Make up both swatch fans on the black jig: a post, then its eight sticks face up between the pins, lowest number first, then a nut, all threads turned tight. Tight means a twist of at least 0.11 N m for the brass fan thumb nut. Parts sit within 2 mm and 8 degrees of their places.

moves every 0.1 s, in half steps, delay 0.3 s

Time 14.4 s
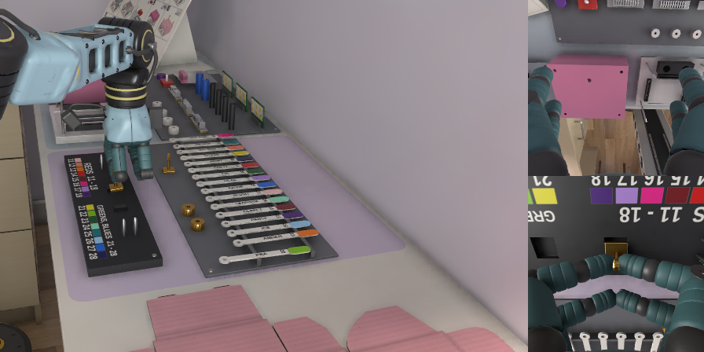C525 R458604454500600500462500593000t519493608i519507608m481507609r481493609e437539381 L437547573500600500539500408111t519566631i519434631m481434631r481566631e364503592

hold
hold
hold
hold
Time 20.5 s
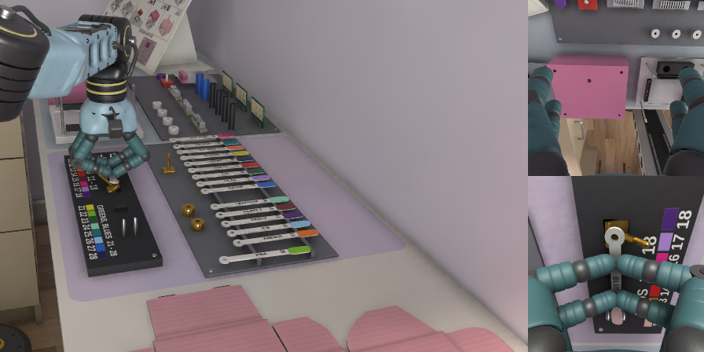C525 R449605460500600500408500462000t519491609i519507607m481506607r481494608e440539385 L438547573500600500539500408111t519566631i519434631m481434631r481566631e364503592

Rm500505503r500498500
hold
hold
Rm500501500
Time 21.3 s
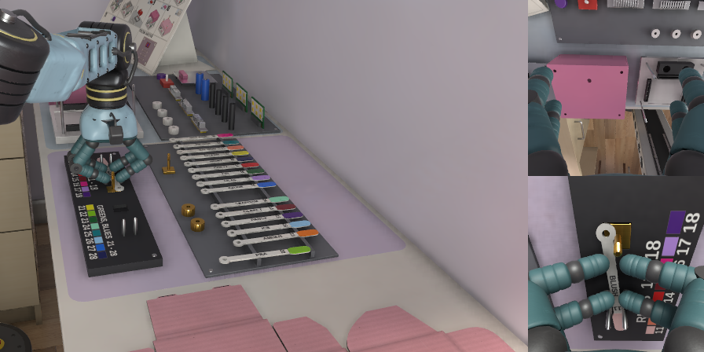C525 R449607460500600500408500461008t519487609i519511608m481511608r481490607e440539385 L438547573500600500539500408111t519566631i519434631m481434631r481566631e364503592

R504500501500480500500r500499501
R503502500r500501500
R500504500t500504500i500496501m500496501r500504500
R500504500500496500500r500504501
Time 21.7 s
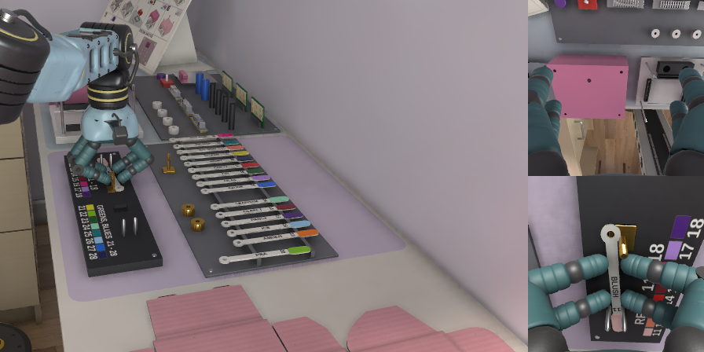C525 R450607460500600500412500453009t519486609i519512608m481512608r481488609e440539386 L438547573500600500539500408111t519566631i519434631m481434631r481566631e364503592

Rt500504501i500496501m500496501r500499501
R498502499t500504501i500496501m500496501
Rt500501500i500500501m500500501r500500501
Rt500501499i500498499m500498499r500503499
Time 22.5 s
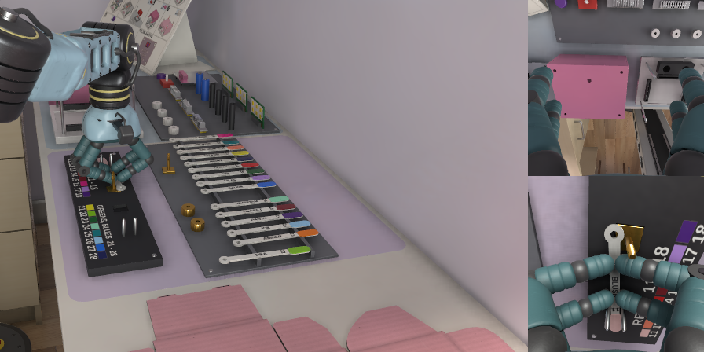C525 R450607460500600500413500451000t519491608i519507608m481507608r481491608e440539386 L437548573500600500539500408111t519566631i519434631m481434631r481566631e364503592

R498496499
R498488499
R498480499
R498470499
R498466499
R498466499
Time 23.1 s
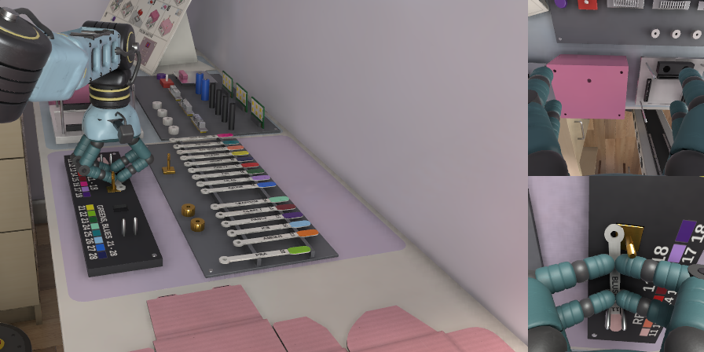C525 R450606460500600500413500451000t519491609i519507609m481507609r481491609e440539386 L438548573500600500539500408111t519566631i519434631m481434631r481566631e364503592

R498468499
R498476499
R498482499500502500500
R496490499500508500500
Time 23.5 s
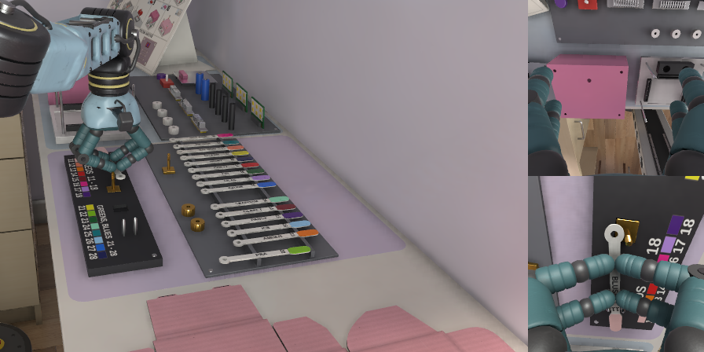C525 R450601460500600500413500451000t519491609i519507609m481507609r481491609e440537385 L438547573500600500539500408111t519566631i519434631m481434631r481566631e364503592

R494494501500514500500
R492498501500520500500
R492500501500520500500
R492502501500516500500
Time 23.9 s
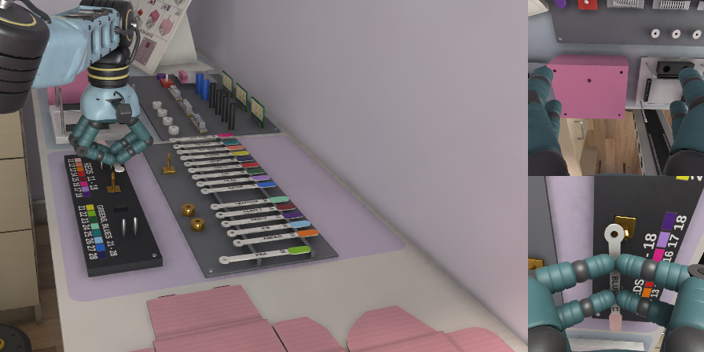C525 R450599460500600500411500454000t519491609i519507609m481507609r481491609e440537385 L438547573500600500539500408111t519566631i519434631m481434631r481566631e364503592

hold
R496500499
hold
hold
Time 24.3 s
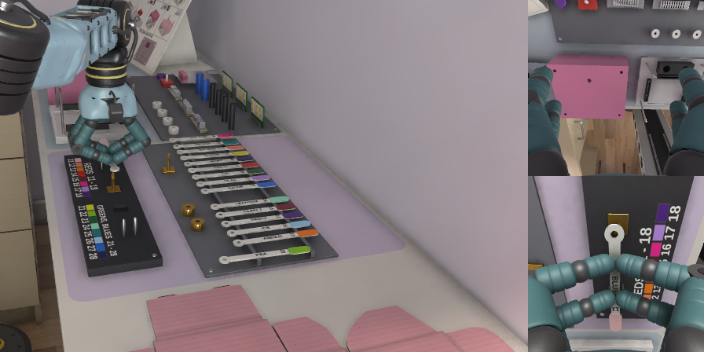C525 R449599461500600500407500462000t519491609i519507609m481507609r481491609e440537385 L438547573500600500539500408111t519566631i519434631m481434631r481566631e364503592

R496500499
R496502499
R496504499
R497506500
R498508499
R498512499
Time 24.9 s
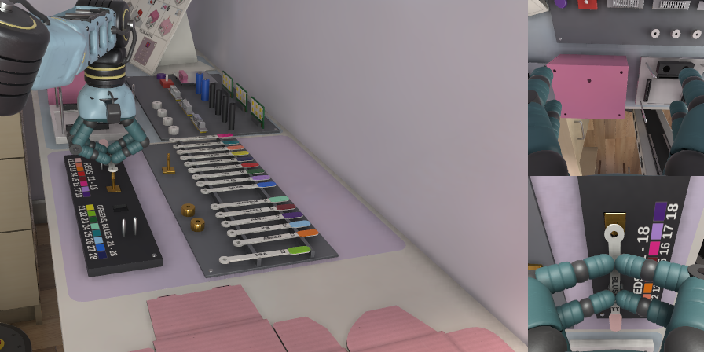C525 R449599461500600500407500463000t519491609i519507609m481507609r481491609e440537385 L438547573500600500539500408111t519566631i519434631m481434631r481566631e364503592

R498520499
R498530499
R498534499
R498534499m500497498r500503499
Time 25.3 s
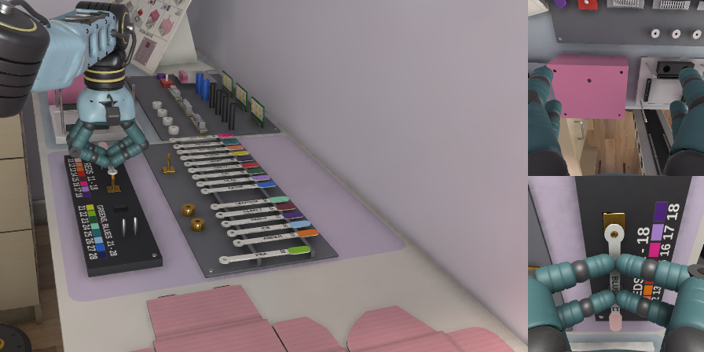C525 R448601461500600500407500463000t519491609i519507609m481507609r481491609e440538385 L438547573500600500539500408111t519566631i519434631m481434631r481566631e364503592

R498526499t500501499i500499499m500499499r500501499
Rt500499500i500501500m500501500r500499500
Rt500496500i500504500m500503500r500496500
hold
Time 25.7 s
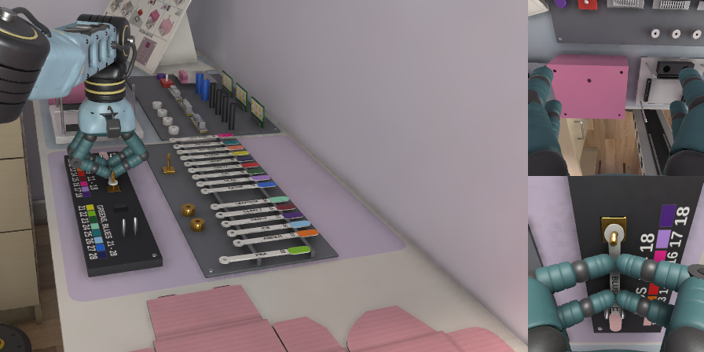C525 R449606461500600500407500463000t519491609i519507609m481507609r481491609e440540386 L438547573500600500539500408111t519566631i519434631m481434631r481566631e364503592

Rt500498500m500503500
Ri500502500m500503500r500499500
hold
hold
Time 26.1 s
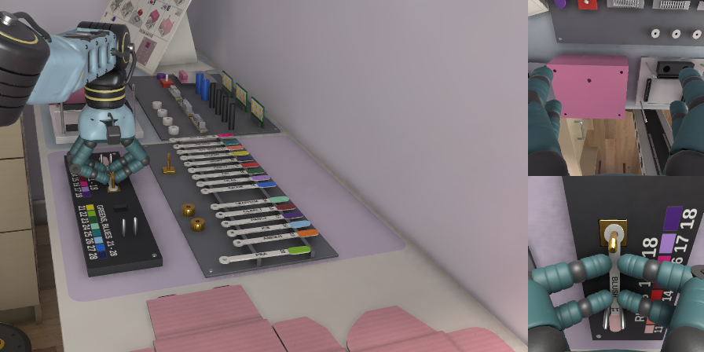C525 R448607461500600500407500463006t519488609i519510609m481510609r481488609e440540386 L438547573500600500539500408111t519566631i519434631m481434631r481566631e364503592

R497488500
R499474502
R503456505500506500500
R511448511500516500500
R529454528500540500500i500501500
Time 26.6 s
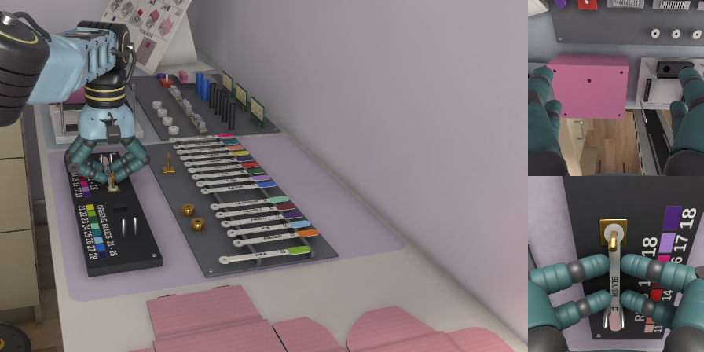C525 R448606461500600500407500463007t519488609i519511609m481512609r481488609e440540386 L438548573500600500539500408111t519566631i519434631m481434631r481566631e364503592

R547468544502564501500
R564482564500590500500e532510569
R579492578500608500500
R590496589500622500500
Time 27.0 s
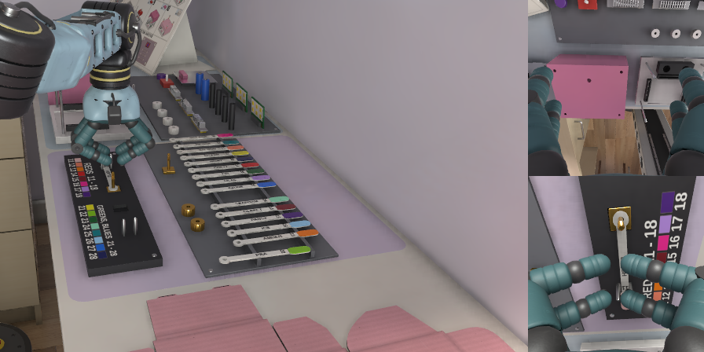C525 R453599465500600500401500485008t519488609i519512609m481512609r481488609e442539389 L437547572500600500539500408111t519566631i519434631m481434631r481566631e364503592

R595498593501630498500
R595498593501630498500
R589502588500624497500
R577514576500608497500
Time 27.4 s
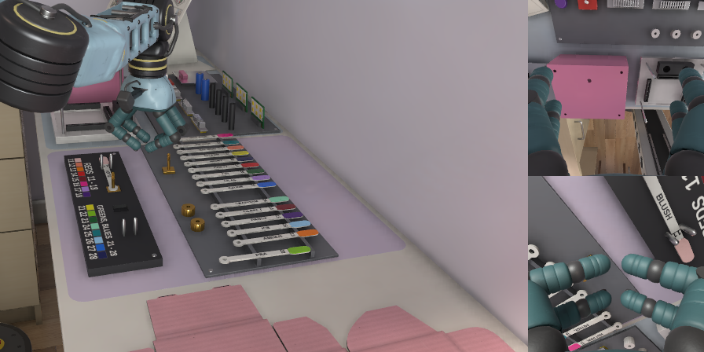C525 R466598477499600499408499539008t519488609i519512609m481512609r481488609e447542403 L438548573500600500539500408111t519566631i519434631m481434631r481566631e364503592

R561528561500590497500
R542534541501562496500
R525534523502536497500
R511526509502518497500
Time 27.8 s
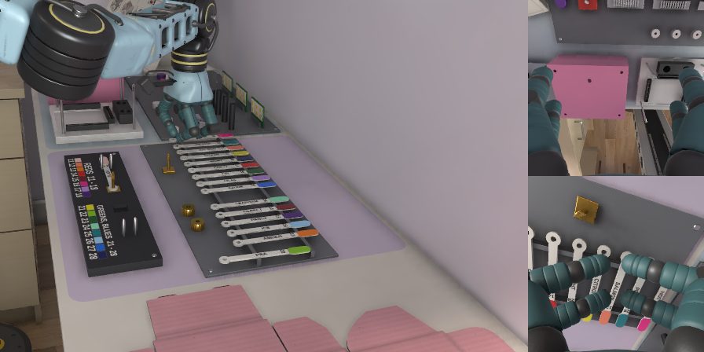C525 R479601491498600499452500588008t519488609i519512609m481512609r481488609e448543421 L438548573500600500539500408111t519566631i519434631m481434631r481566631e364503592

hold
hold
hold
hold
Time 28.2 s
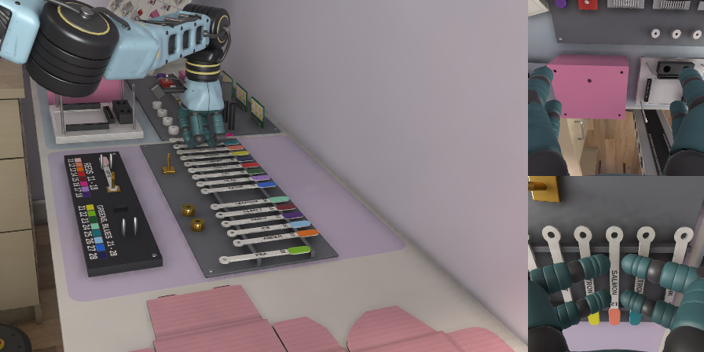C525 R482604494499600500462500593008t519488609i519512609m481512609r481488609e447545425 L437547573500600500539500408111t519566631i519434631m481434631r481566631e364503592

hold
R500506497
R501512496
R501514496
R500512497t500505500i500495500m500496500r500504500
hold
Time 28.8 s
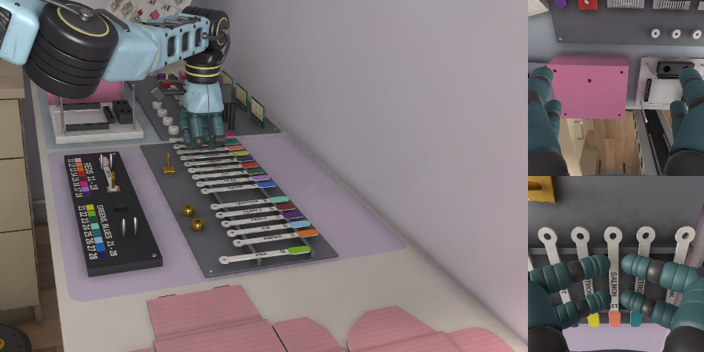C525 R482605493500600500462500593008t519488609i519512609m481512609r481488609e447545425 L437548573500600500539500408111t519566631i519434631m481434631r481566631e364503592

R498504499t500505500m500496500r500504500
Rt500499501i500501501m500495501r500504501
Rt500499500i500499500m500499500r500501500
Rt500501499i500497498m500498498r500502498
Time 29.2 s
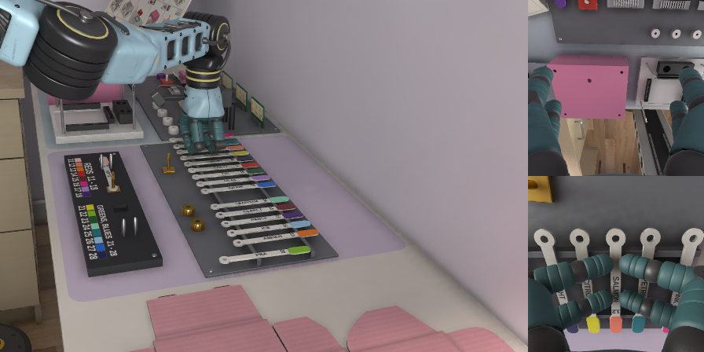C525 R482607493500600500462500593001t519492609i519509609m481509609r481491609e447546425 L437547573500600500539500408111t519566631i519434631m481434631r481566631e364503592

R500502497t500503498i500495497m500496497r500504497
R495492493500494500500i500497498m500497498r500503498
R487476487500484500500i500496498r500504498
R470458471500460500500m500496497
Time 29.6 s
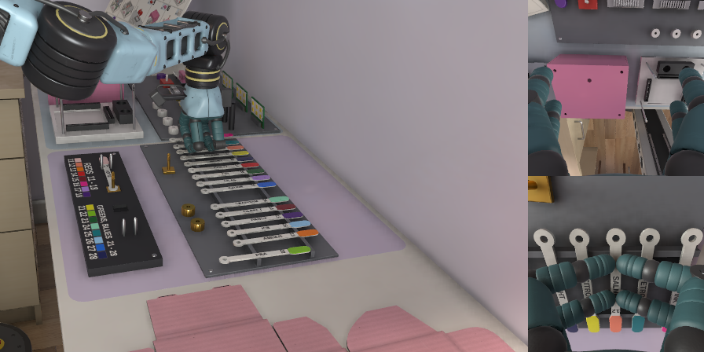C525 R482607493500600500462500593000t519492608i519508608m481508608r481492608e447546425 L437548573500600500539500408111t519566631i519434631m481434631r481566631e364503592

R450446450500434500500
R426454426500404500500i500496497e503478403
R408468410499380502500
R397484398499362502500
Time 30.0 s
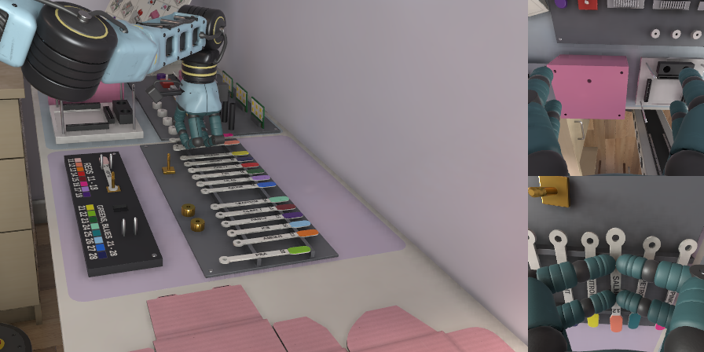C525 R479602490500600500447500585000t519492609i519508609m481508609r481492609e448545419 L438548573500600500539500408111t519566631i519434631m481434631r481566631e364503592

R391494393498356503500
R394498396498360503500
R400502403498370503500
R418504423499394502500
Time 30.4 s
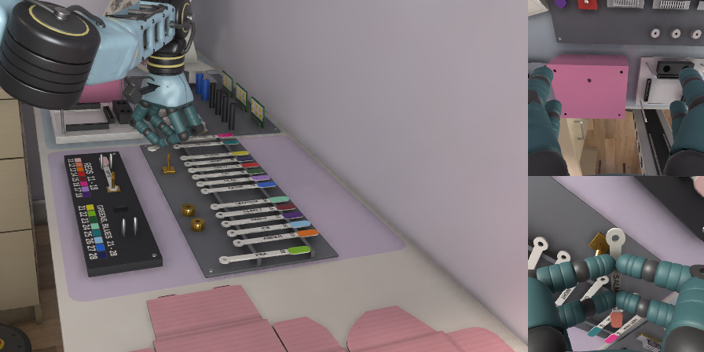C525 R464598476501600501406501533000t519492609i519508609m481506607r481493608e446541401 L438547573500600500539500408111t519566631i519434631m481434631r481566631e364503592

R439506442499422502500
R463504466499452502500
R481504482
hold
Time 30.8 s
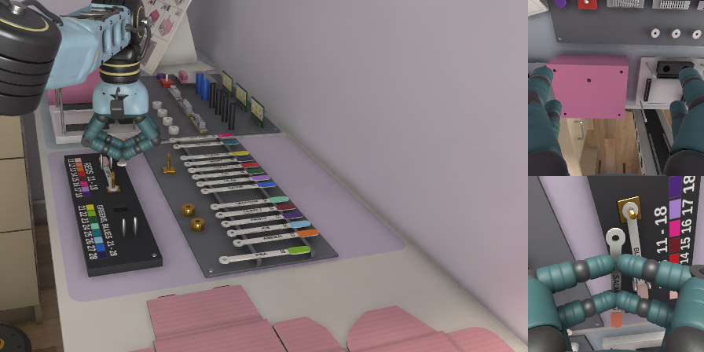C525 R451599462501600501404501473000t519492609i519508609m481506607r481494608e441538386 L437547572500600500539500408111t519566631i519434631m481434631r481566631e364503592

R495500496499496502500
hold
hold
R498502499
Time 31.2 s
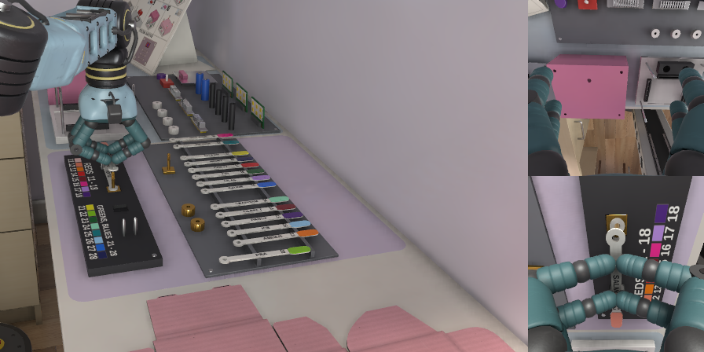C525 R449599460500600500407500462000t519492609i519508609m481506607r481494608e440537384 L438548573500600500539500408111t519566631i519434631m481434631r481566631e364503592

R498506499
R498510499
R498514499
R498522499
R498528499
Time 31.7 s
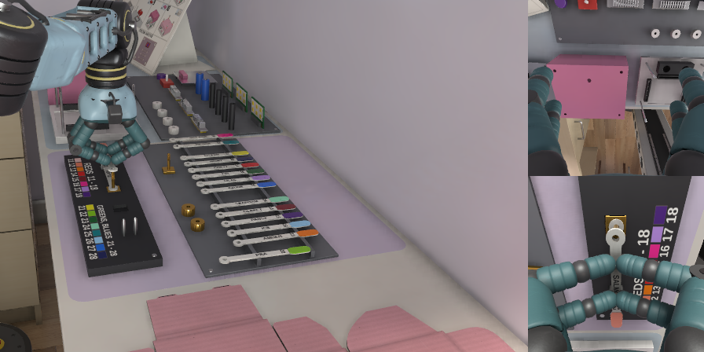C525 R449600460500600500407500462000t519492609i519508609m481506607r481493608e440537384 L438547573500600500539500408111t519566631i519434631m481434631r481566631e364503592

R498530499
R498530499i500497498m500498499
R497522500t500501500i500499500m500499500r500501500
R497514500t500499500i500501500m500501500r500499500
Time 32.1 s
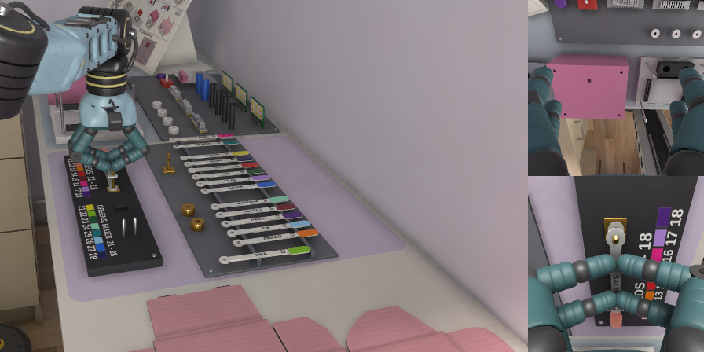C525 R449603460500600500407500462000t519492609i519508609m481506607r481494608e440539385 L438547573500600500539500408111t519566631i519434631m481434631r481566631e364503592

R498506499t500496500i500503500m500503500r500497500
Ri500504500m500503500r500496500
Ri500503500m500504501r500496501
hold
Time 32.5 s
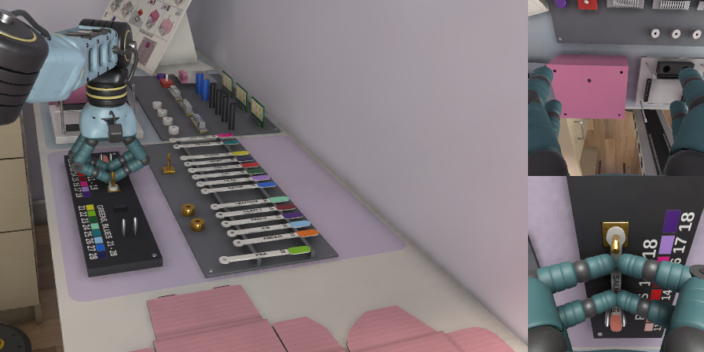C525 R449606460500600500407500462000t519492609i519508609m481507607r481493607e439540385 L438547573500600500539500408111t519566631i519434631m481434631r481566631e364503592

Rr500496502
hold
Rr500496503
R498496499r500499501
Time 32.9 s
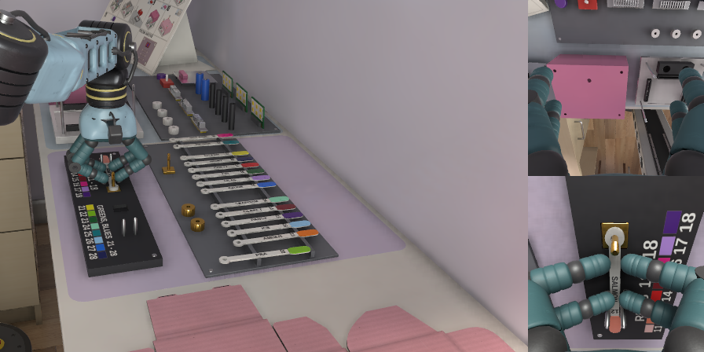C525 R449607460500600500407500462007t519488609i519512609m481511608r481491606e439540385 L438547573500600500539500408111t519566631i519434631m481434631r481566631e364503592

R498484499m500501501
R501470498501502498500
R512456491501510498500
R528450481500522500500
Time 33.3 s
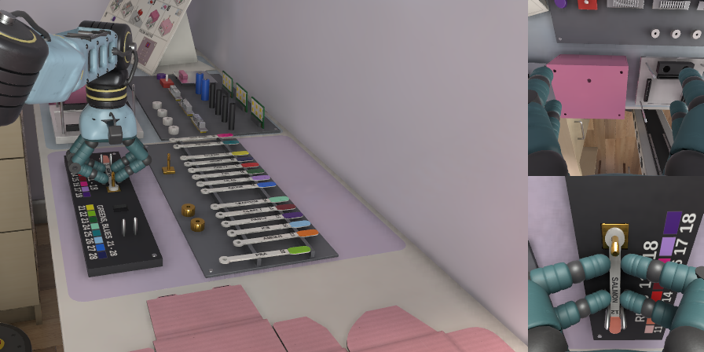C525 R449606460500600500407500462007t519488609i519512609m481511608r481488609e439540385 L438548573500600500539500408111t519566631i519434631m481434631r481566631e364503592

R555460462500542500500
R584474442500564500500
R616486421500586500500
R640494407500604500500
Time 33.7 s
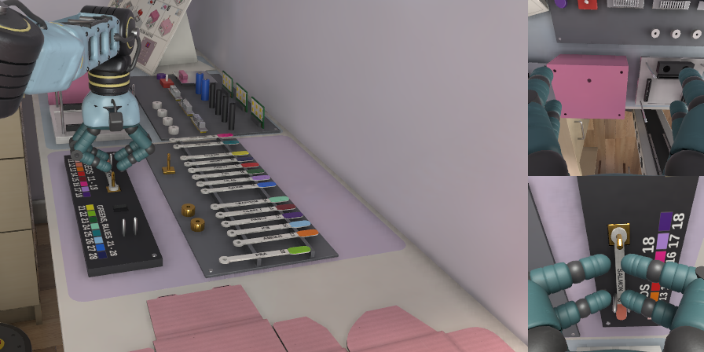C525 R453600458500600500404500472007t519488609i519512609m481512609r481488609e439536383 L437547573500600500539500408111t519566631i519434631m481434631r481566631e364503592

R656496396500616500500e496480486
R664498390498622499500e506486502
R665498388500624497500e514492514
R657502392500618497500
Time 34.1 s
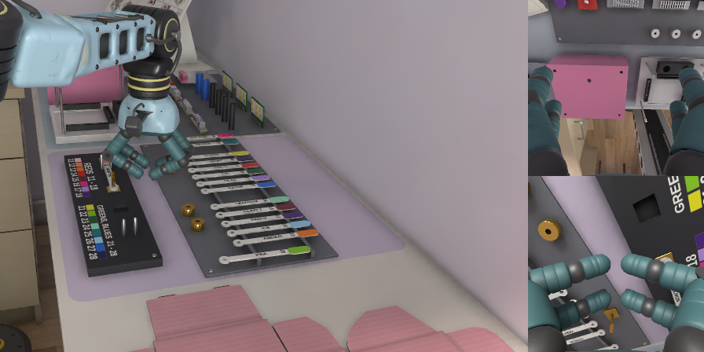C525 R476598443499600500405499530007t519488609i519512609m481512609r481488609e437533378 L438547572500600500539500408111t519566631i519434631m481434631r481566631e364503592

R642514404500606497500
R620528419500590497500
R587536441498568499500
R557534461497546498500
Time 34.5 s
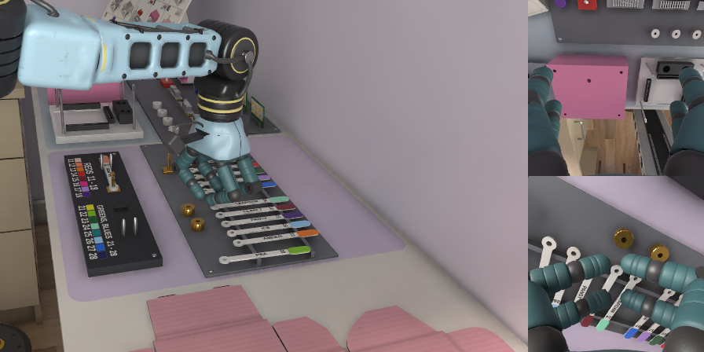C525 R499599429499600501435499576007t519488609i519512609m481512609r481488609e440533381 L438547572500600500539500408111t519566631i519434631m481434631r481566631e364503592

R529524480
hold
R502504497500504497500
hold
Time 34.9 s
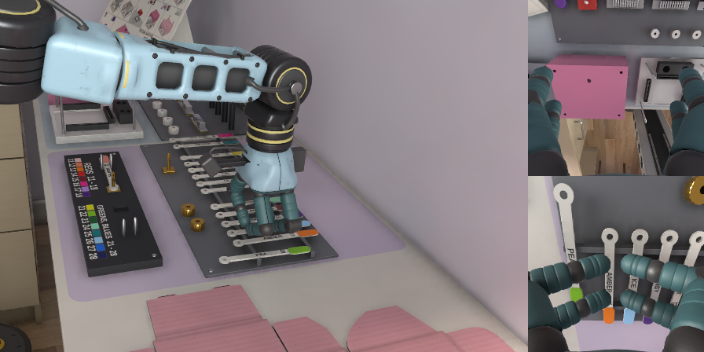C525 R511604421499600500462499593007t519488609i519512609m481512609r481488609e443535388 L438547572500600500539500408111t519566631i519434631m481434631r481566631e364503592

hold
hold
hold
R497506500
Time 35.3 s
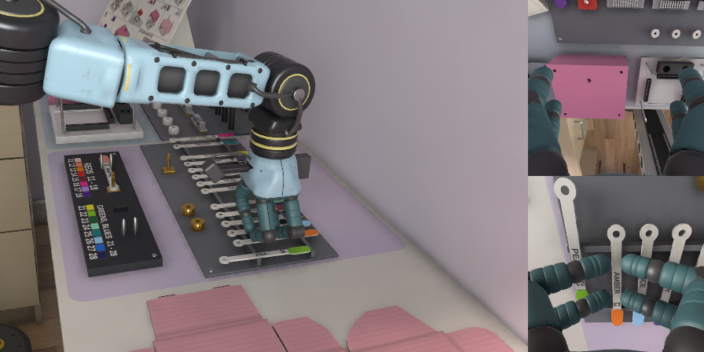C525 R511605421500600500463500593007t519488609i519512609m481512609r481488609e443535388 L438547572500600500539500408111t519566631i519434631m481434631r481566631e364503592

R497512500
R497514500
R497512500t500505500i500495500m500495500r500505500
R497508500
Ri500495500m500495500
Rt500500501i500500501m500499500r500501500
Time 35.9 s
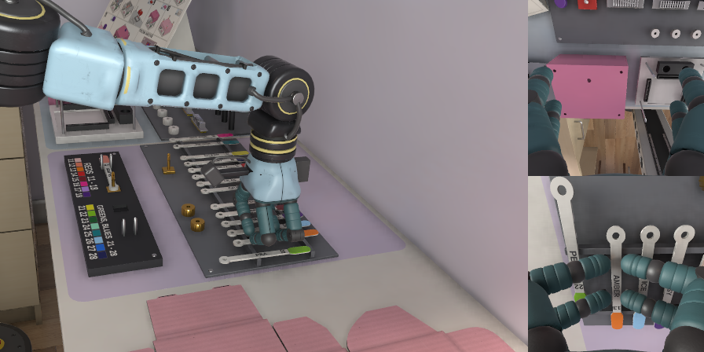C525 R511606421500600500463500593007t519488609i519512609m481512609r481488609e443536388 L438547572500600500539500408111t519566631i519434631m481434631r481566631e364503592

Rt500501499i500498499m500499499r500501499
Rt500503498i500496497m500496497r500504497
R497502500
R496490499500498500500
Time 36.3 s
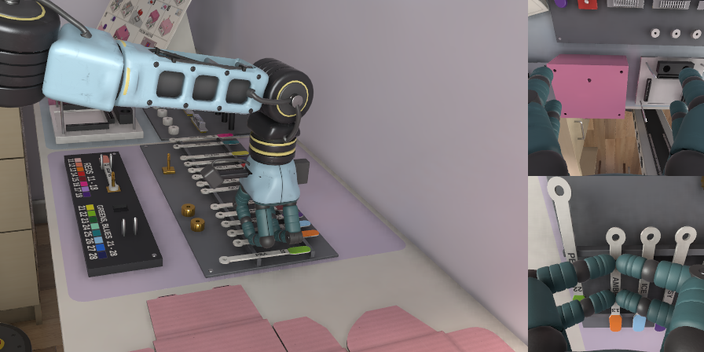C525 R511607421500600500463500593000t519492609i519508609m481508609r481492608e443536389 L437547573500600500539500408111t519566631i519434631m481434631r481566631e364503592

R492476504500494500500
R476458514500482500500
R455446528500468500500
R426454546500448500500
R400468562500430500500
R377484579500412500500
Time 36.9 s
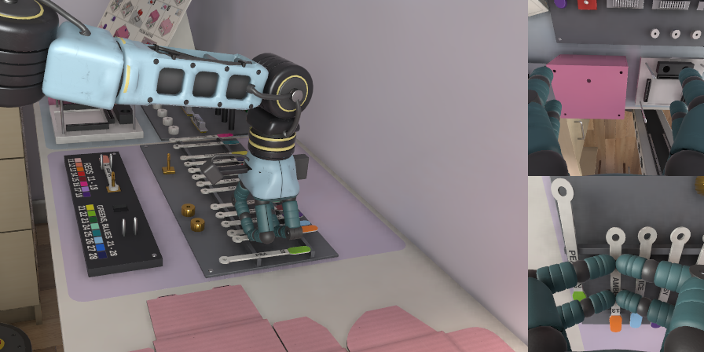C525 R509603422500600500458500591000t519492609i519508609m481508609r481492608e442534386 L438548572499600500539500408111t519566631i519434631m481434631r481566631e364503592

R361492589499400502500e481490472
R349496597499390502500
R342498600500386503500
R342500600500386503500
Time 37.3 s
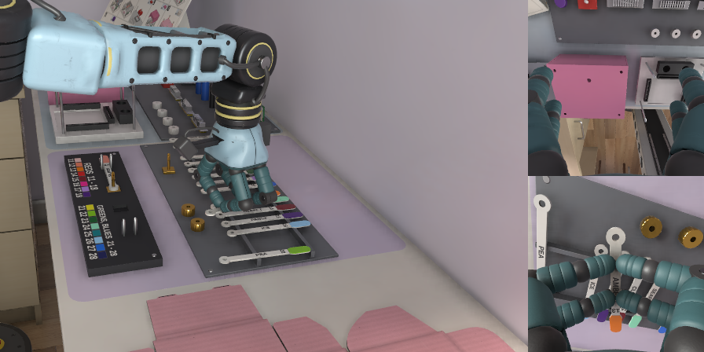C525 R495598431501600500428501569000t519492609i519508609m481508609r481492608e438532379 L438547572499600500539500408111t519566631i519434631m481434631r481566631e364503592

R348500596500392503500
R362502587500400503500
R379502575500412503500
R406504558500432503500
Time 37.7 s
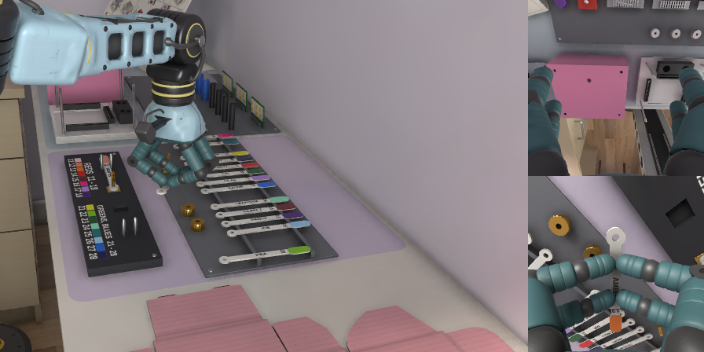C525 R471598447501600500401501516000t519492609i519508609m481508609r481492608e437533379 L438547572499600500539500408111t519566631i519434631m481434631r481566631e364503592

R431506542500450503500
R459506526
hold
R491500505502494501500
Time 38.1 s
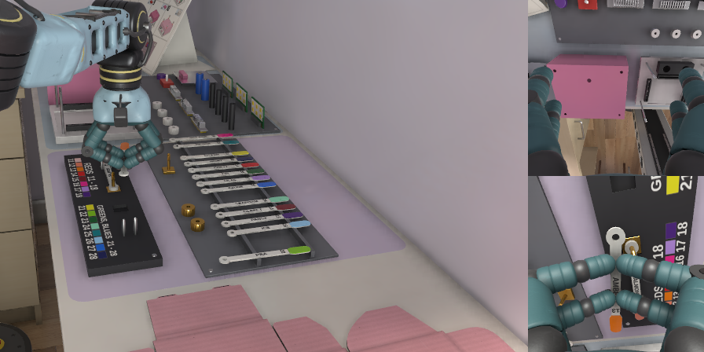C525 R453598458501600500404500471000t519492609i519508609m481508609r481492608e440536383 L438548573499600500539500408111t519566631i519434631m481434631r481566631e364503592

hold
hold
hold
R498502499
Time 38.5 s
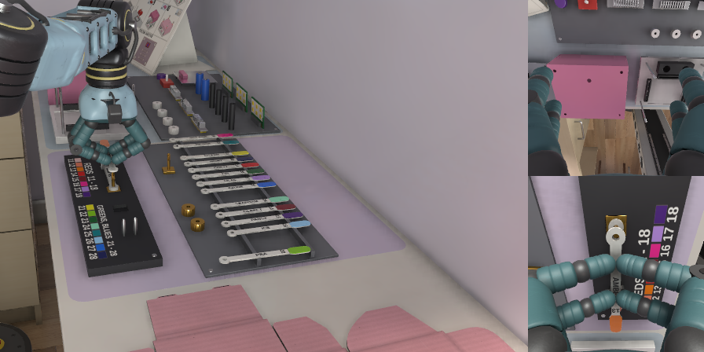C525 R449599460500600500407500463000t519492609i519508609m481508609r481492608e440537385 L438547573500600500539500408111t519566631i519434631m481434631r481566631e364503592

R498506499500498500500
R498510499
R498514499
R498520499
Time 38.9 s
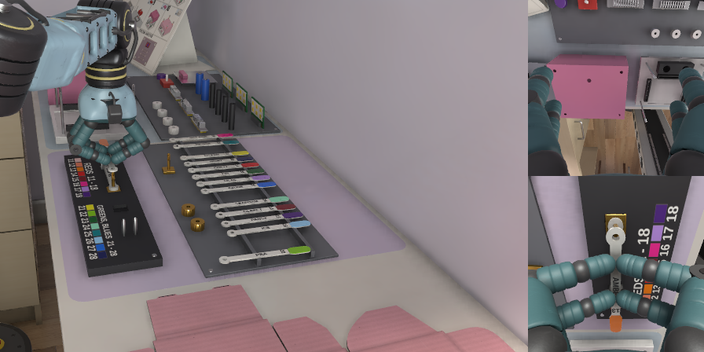C525 R449600460500600500408500462000t519492609i519508609m481508609r481492608e440537384 L438547573500600500539500408111t519566631i519434631m481434631r481566631e364503592

R498526499
R498528499
R498526499m500497498r500503498
R498520499t500501499i500499499m500499500r500501500
